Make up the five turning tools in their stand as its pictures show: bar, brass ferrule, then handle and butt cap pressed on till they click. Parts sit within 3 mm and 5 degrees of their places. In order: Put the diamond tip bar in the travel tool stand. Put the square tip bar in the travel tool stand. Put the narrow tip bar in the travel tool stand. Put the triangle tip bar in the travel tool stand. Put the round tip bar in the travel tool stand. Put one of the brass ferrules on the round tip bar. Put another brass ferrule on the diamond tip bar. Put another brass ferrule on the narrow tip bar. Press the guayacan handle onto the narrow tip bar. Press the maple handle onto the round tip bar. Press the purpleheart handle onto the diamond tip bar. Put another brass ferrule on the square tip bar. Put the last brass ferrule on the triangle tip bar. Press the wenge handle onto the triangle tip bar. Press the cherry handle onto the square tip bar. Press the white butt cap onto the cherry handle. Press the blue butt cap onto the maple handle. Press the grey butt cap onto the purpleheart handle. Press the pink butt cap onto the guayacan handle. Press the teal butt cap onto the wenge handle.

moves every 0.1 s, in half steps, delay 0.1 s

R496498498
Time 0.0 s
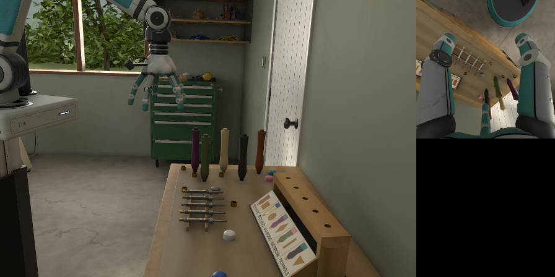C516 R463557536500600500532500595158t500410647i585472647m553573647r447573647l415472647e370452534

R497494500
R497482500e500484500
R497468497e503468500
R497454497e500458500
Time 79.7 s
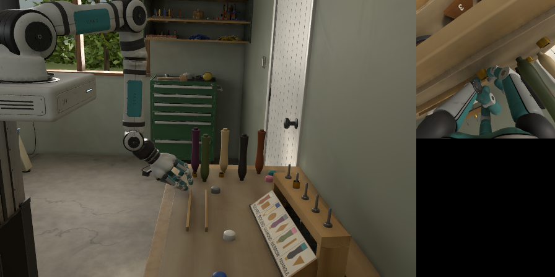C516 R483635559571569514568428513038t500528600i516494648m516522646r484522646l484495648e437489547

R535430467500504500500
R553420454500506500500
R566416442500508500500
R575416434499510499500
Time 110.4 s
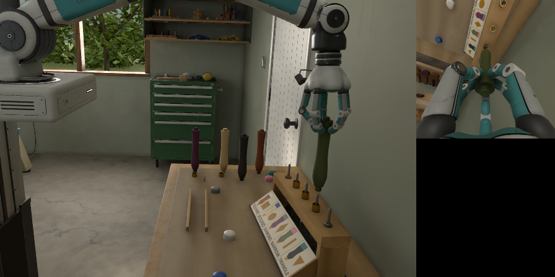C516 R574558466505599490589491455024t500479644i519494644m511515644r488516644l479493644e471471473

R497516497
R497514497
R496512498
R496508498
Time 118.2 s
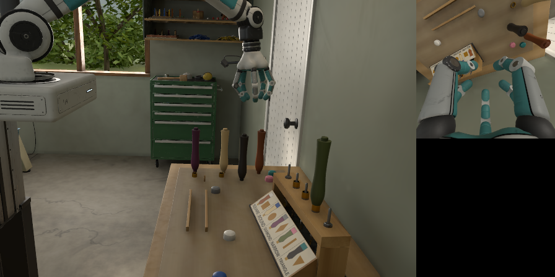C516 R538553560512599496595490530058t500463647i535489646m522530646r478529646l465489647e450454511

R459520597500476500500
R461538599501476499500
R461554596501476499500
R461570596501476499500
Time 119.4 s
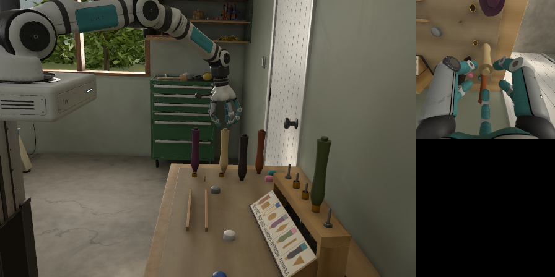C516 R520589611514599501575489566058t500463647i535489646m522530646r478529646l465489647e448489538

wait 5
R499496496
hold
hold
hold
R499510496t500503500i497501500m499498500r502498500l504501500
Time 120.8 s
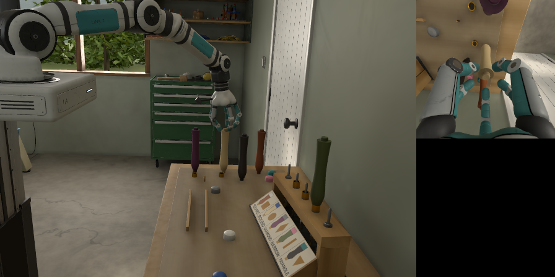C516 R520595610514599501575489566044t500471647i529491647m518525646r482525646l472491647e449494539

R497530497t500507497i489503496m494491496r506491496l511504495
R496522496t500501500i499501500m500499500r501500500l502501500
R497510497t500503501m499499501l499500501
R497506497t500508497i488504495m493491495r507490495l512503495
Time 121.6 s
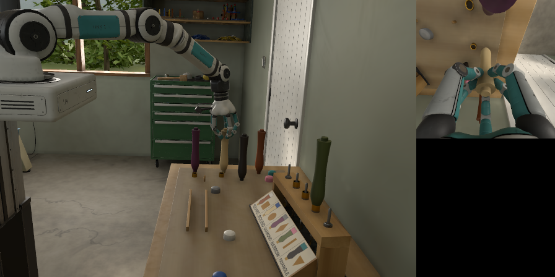C516 R520602610514599501575489566025t500480645i519494645m512516645r488517645l480493645e449498539

Rm480473477
R497494497
R497488497
R497478497
R497460497
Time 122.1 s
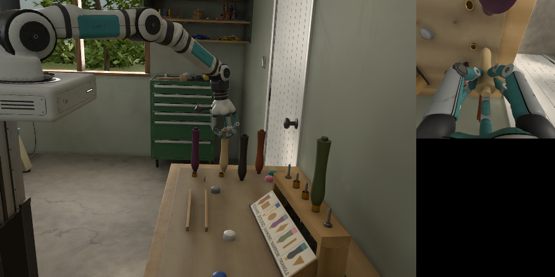C516 R520601610514599501575489566025t500480645i519494645m512516645r488517645l480493645e449497539

R497442494
R498426483499502501500
R500416467496504504500l532512476
R505412444494504505500m481474478
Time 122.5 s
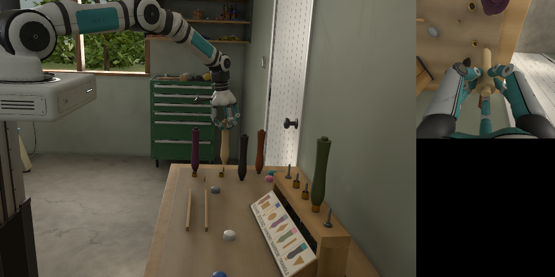C516 R520588608513599500575490565025t500480645i519494645m512516645r488517645l480493645e448485537

R507412422493506507500
R509412407494508508500
R514412397495510507500
R518414393496512504500
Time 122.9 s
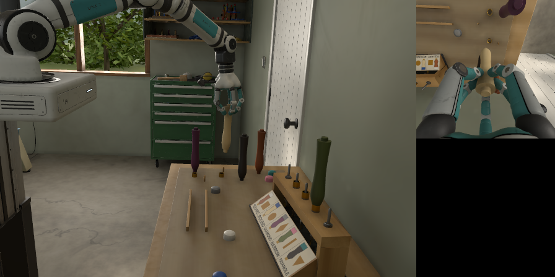C516 R523570591508600496579496562025t500480645i519494645m512516645r488517645l480493645e448467526

R520416395499512501500
R524426396500512500500
R529438396500514500500
R534458398499514501500
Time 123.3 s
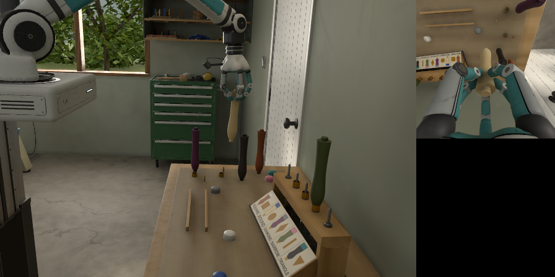C516 R528554569507600495584497554025t500480645i519494645m512516645r488517645l480493645e447453514

R536476401499514501500
R539490401499514501500
R543494403499514501500
R548496404500514500500
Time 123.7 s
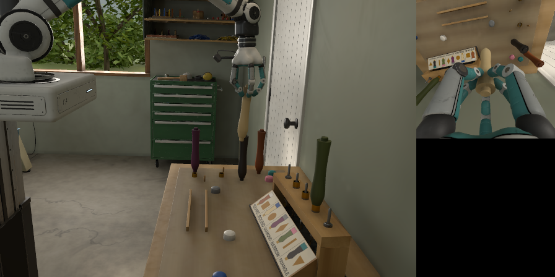C516 R537550548505600494589498545025t500480645i519494645m512516645r488517645l480493645e450450505

R550496407500514497500
R553496407500516497500
R556498410502514496500
R559498413502514496500r518472477l531512476
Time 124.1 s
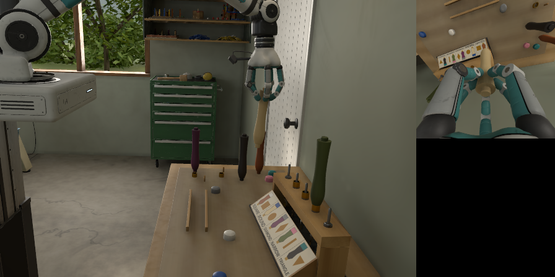C516 R548549528506600494594497535025t500480645i519494645m512516645r488517645l480493645e456453497

R561498416502512493500
R563498420500512492500
R558502427500510492500
R546514441502508493500
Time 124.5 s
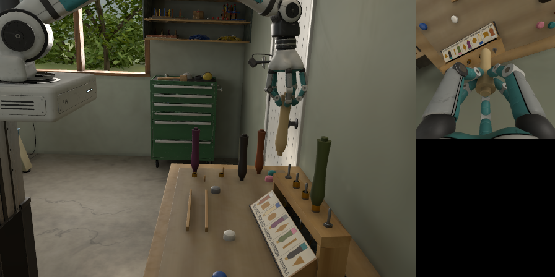C516 R562550511510599494596492526025t500480645i519494645m512516645r488517645l480493645e462458490

R534524457502506493500
R518524478
R506518489
R499508496
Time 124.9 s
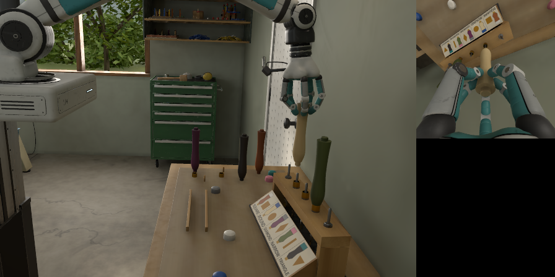C516 R569555504513599495597489523025t500480645i519494645m512516645r488517645l480493645e465463488

hold
hold
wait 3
R497506497
R499516499501500501500
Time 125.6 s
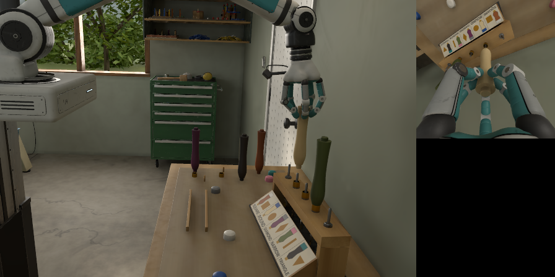C516 R569556504513599495597489523025t500480645i519494645m512516645r488517645l480493645e465463488

R499520499
R497516497
R497512497
R497512497
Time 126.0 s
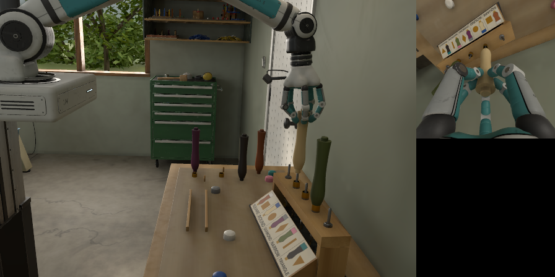C516 R569560504512599495597489523025t500480645i519494645m512516645r488517645l480493645e467465488

R497508497
Rt500521487l531513476
hold
R496496498
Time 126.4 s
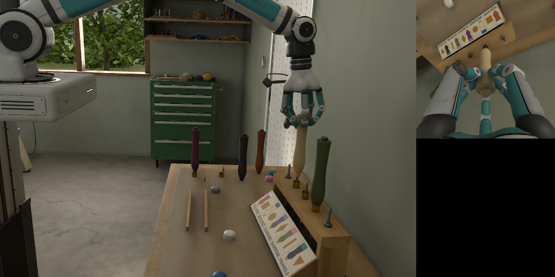C516 R570562504512599495597489523025t500480645i519494645m512516645r488517645l480494645e467466488

R496498498
R497510497
R497522497
R497526497
R497524497
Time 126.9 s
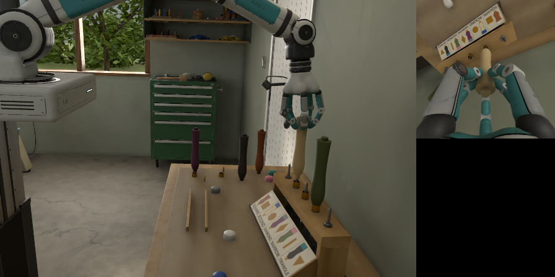C516 R569565504512599495597489523025t500480645i519494645m512516645r488517645l480494645e468467488

R496522498
R496520498
R499520499
R497526497
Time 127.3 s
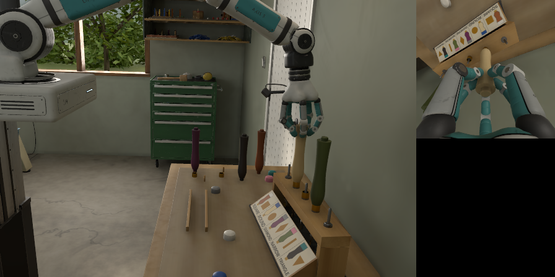C516 R569570504513599495597489523025t500480645i519494645m512516645r488517645l480494645e469469489

R496532498i468510476r518471476l532512476
R494538497t500523485m480473476r520472476l533510475
R494540497i467511475m479472475r521471475l534511474
Rt500524485m479471474
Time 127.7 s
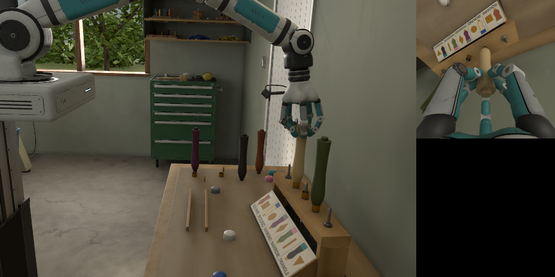C516 R570570504514599495597488523025t500481644i518494644m512516644r488518644l481494644e469470489

hold
Ri467510475
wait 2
R494514497
R494492497
R497476497
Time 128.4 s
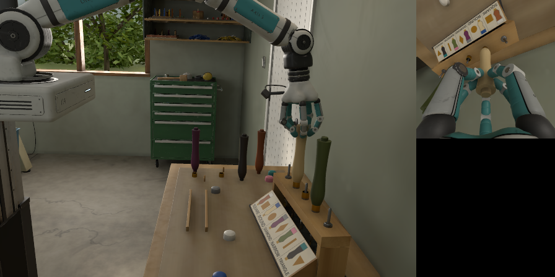C516 R569570504513599495597489523025t500480644i519494644m512516645r488518644l481494645e469469489

R497462497
R494460497t500524484m479472475
R492472497m479473476r520472476l533511475
R496484498
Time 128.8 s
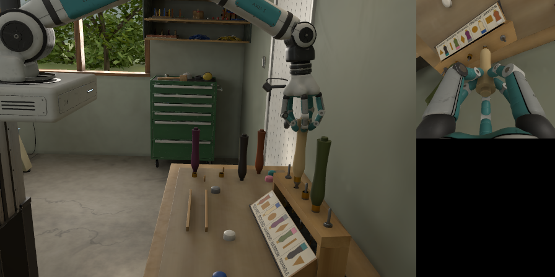C516 R569564504512599495597489523025t500480645i519494645m512516645r488518644l481494645e467466488

R499492499
hold
Rt500523485i468511476r519472477
R497498497
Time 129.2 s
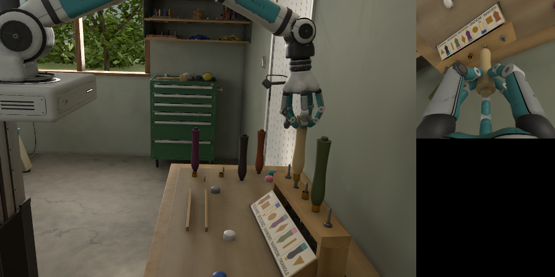C516 R569563504512599495597489523025t500480645i519494645m512516645r488518644l481494645e467466488

R497510497
R497522497
R497526497
R497522497
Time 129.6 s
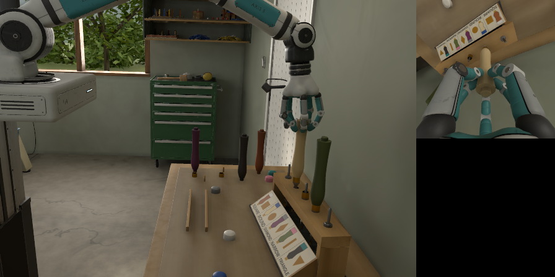C516 R569567504512599495597489523025t500480645i519494645m512516645r488517645l481493645e468468488

R497516497
R497508497
hold
hold
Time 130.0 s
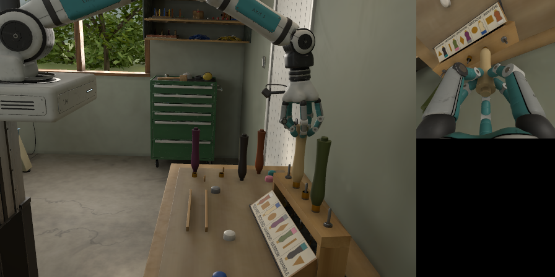C516 R569570504512599495597489523025t500480645i519494645m512516645r488517645l481493645e469469488

Rt500512494i482506490m489485490r511485491l518506490
Rt500500499i499500500m500499500r500499500l501500500
R496500498t500499500i501500500m500501500r500501500l499500500
hold
Rt500500499i500500499m500500499r500500499l500500499
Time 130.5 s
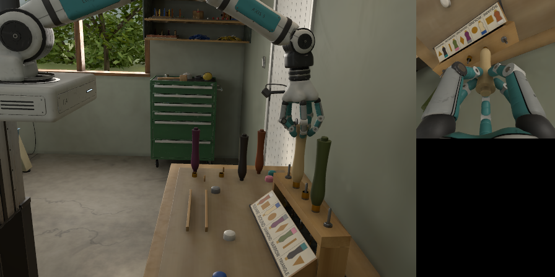C516 R569569504512599495597489523029t500478645i521493645m513518645r487520645l478493646e469469489

Ri500500499m500500499r500500499
Rt500497500i502499500m501501500r499501500l498499500
Rm502502500r499501500l498499500
Ri502499500r499501500
Ri501500500m501501500
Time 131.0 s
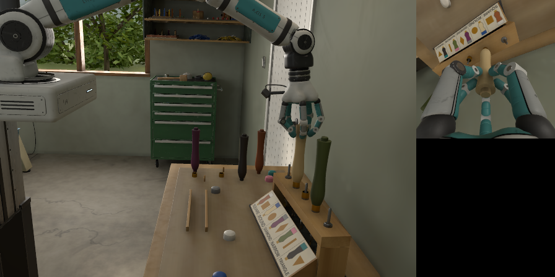C516 R569570504512599495597489523033t500476645i522493645m514519645r486521645l477492645e469469489

Rt500501500
hold
Rt500500501i501500500
Rt500498501i503499501m501502501r499501501l498500501
Rt500497501r498501501
R497494497t500494501i506498501m503505501r496504501l495499501
R497486497t500491501i508497501m505507501r495506501l492497501
R497468497t500490501i509497501m505508501r494507501l491497501
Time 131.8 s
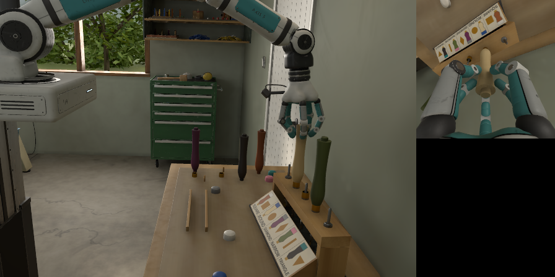C516 R569569504512599495597489523041t500471646i527491646m517523646r483523646l473491646e468468488

R497450497t500493500l493498500
R494440503m502503500
R490438510r499502500
R478450523
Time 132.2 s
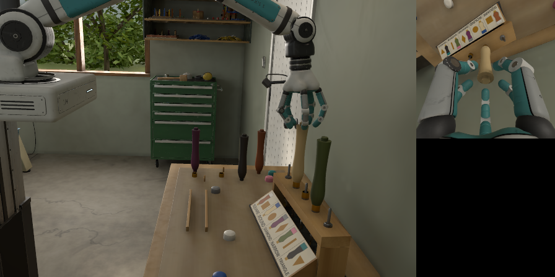C516 R569559505512599495597489523057t500463647i535489647m521530647r478529647l465489647e465463488

R464466541
R451482562
R440492577500502500500
R435498582
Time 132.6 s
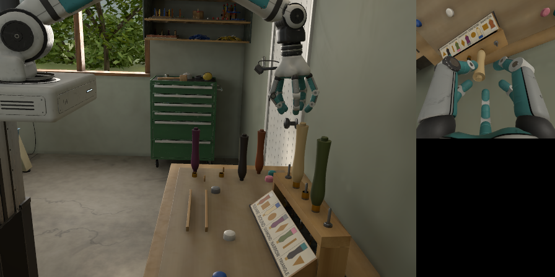C516 R561553515512599495597489523058t500463647i535489647m521530647r478530647l465489646e459456493

R433498584
R433498584
R433498584
R433498584
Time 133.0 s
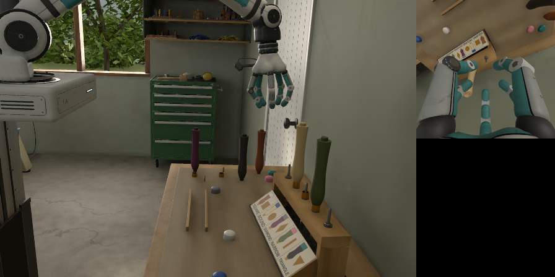C516 R547553534513599495597489522058t500463647i535489647m521530647r478530647l465489646e452450501

R433498584500502500500
R433498584
R432498585
R433496584
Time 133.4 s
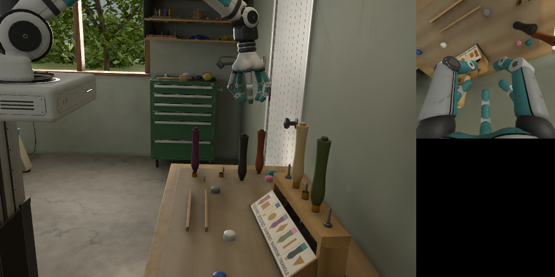C516 R533553553513599494597489521058t500463647i535489647m521530647r478530647l465489646e445448508

R433498584
R433502584
R433510584
R434526585501502501500
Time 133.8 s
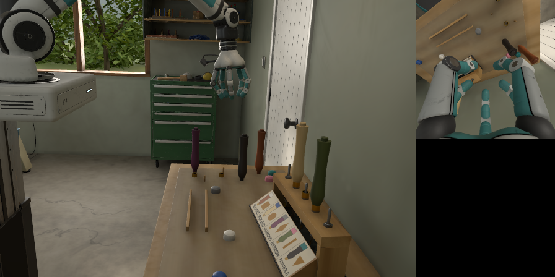C516 R519554571513599494597489521058t500463647i535489647m521530647r478530647l465489646e440448516

R434546585
R433562584
R433574584500500500500
R433582584
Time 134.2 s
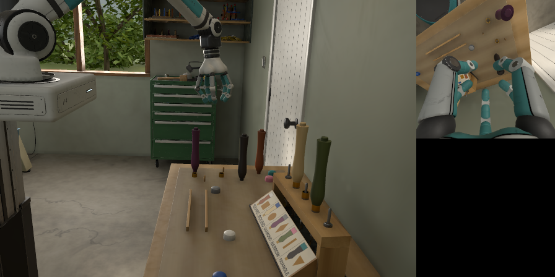C516 R505565590512599494597489520058t500463647i535489647m521530647r478530647l465489646e437456528

R436584581
R445578567501500499500
R457568551
R470552533
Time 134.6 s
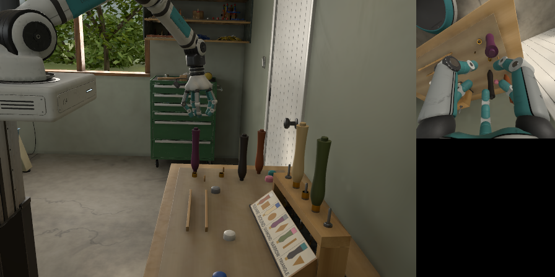C516 R493583607512599493597489520058t500463647i535489647m521530647r478530647l465489646e435469539

R484534515
R494516503
R499504499
hold
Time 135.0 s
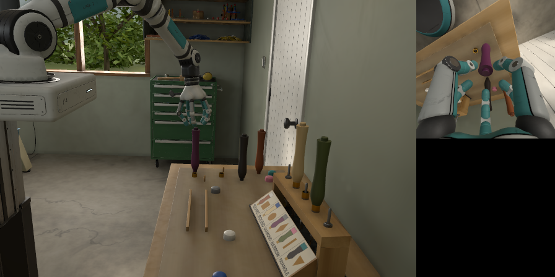C516 R490590610513599494597489520058t500463647i535489647m521530647r478530647l465489646e435473541

hold
hold
R497508497501502499500t500503500i496501500m498497500r502497500l503501500
R496520496t500507500i493502500m496494500r505494500l506502500
R496532496t500510500i490503500m494492500r506491500l509503500
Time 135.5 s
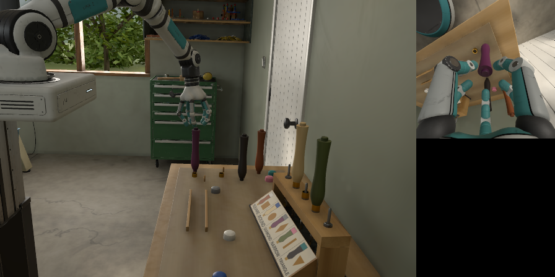C516 R490591610513599494598488519055t500464646i533489647m521529647r479529647l466489646e435474542

R497538497t500511500i489504500m493491500r507490500l511503500
R499536499i494502500m497496500r504495500l510503500
R497530497t500505500i494502500m497495500r504495500l505501500
R497520497t500501500i497501499m499498499r502498499l502501499
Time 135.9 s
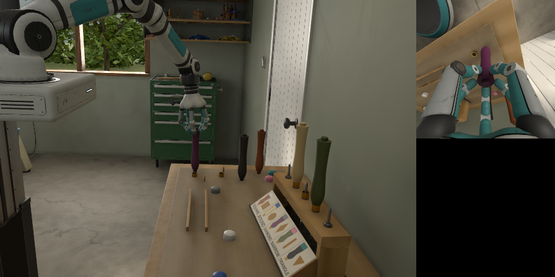C516 R490599610513599494598488519033t500476647i523493647m515521647r485520647l477493647e436479543

R497512497t500511495i483505491m490486492r511485491l515505492
Rt500520488i472509481m483476482r518475481l527509482
Rt500522486i469510478m481474479r519473478l530510479
Rt500520488i471510480m483476481r518475480l527509481
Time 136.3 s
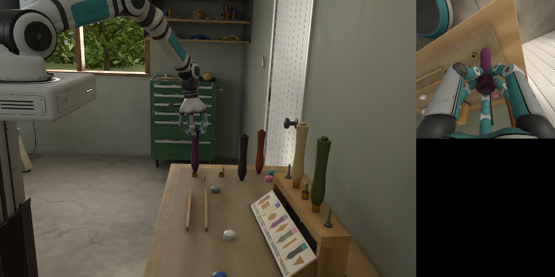C516 R490602610513599494598488519026t500479645i520493645m512517645r488517646l480493645e436480544

Rt500519489i472510481m483477482l526509482
Rr518476480
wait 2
R497488497
R497476497
R499456496
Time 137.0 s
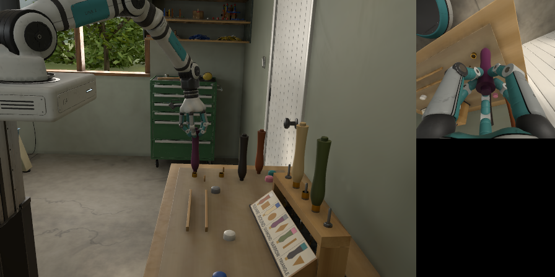C516 R490601610513599494598488519025t500480645i519493645m512517645r488517646l480494645e436478543

R499438493
R504422480
R509412462
R517408438
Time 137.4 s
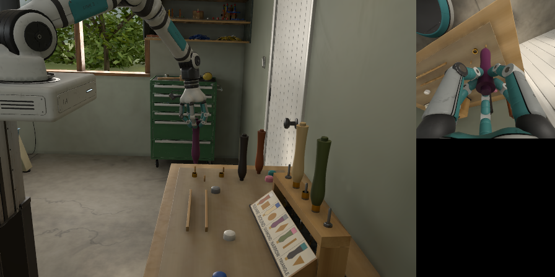C516 R491587608513599494597488519025t500480645i519493645m512517645r488517646l480494645e435467538

R523408419
R531408404
R535410397
R538412394499498501500
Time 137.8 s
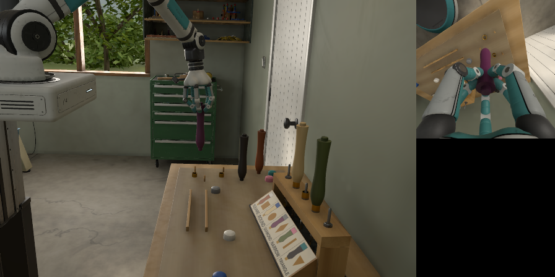C516 R497568590513599495597488519025t500480645i519493645m512517645r488517646l480494645e434449524

R541416394
R544430397
R546448400
R549470400
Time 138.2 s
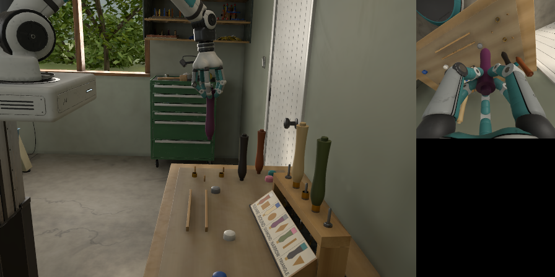C516 R506552568513599495597489520025t500480645i519493645m512517645r488517646l480494645e432439510

R549484400
R552492400499498499500
R553496402
R556498405
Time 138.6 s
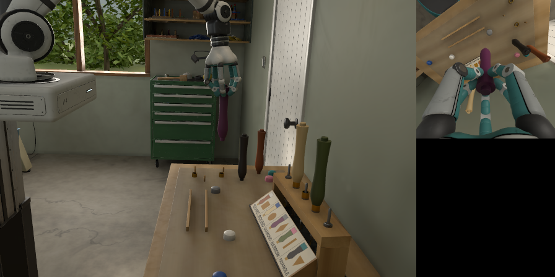C516 R518550547513599495597489521025t500480645i519493645m512517645r488517646l480494645e436437501

R559498407
R562496408
R563496409500498500500
R564498410
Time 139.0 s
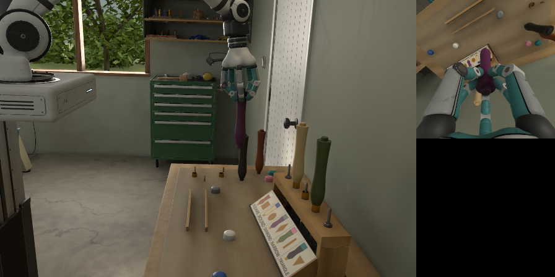C516 R531550527513599495597489521025t500480645i519493645m512517645r488517646l480494645e442439494

R566498412
R570498414
R571496415
R573498416m483477481r519477480
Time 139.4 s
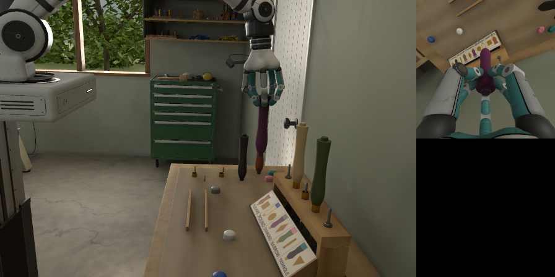C516 R546550509512599495597489522025t500480645i519493645m512517645r488517646l480494645e451445488

R574498421499498499500
R574498424
R571500429
R557512441
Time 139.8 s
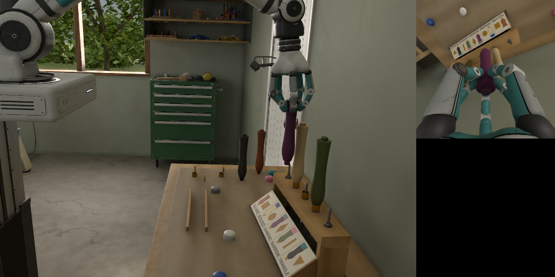C516 R563550492512599495597489523025t500480645i519493645m512517645r488517646l480494645e461455482

R541524459
R522526477
R509520489
R500508494
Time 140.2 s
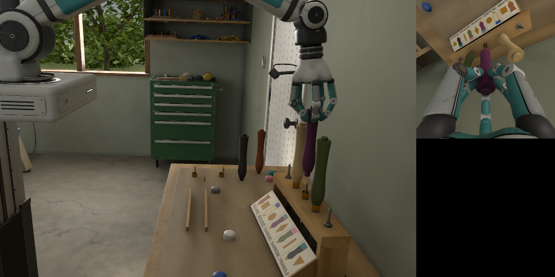C516 R571555485512599495597489523025t500480645i519493645m512517645r488517646l480494645e466462480

R497500497
hold
hold
hold
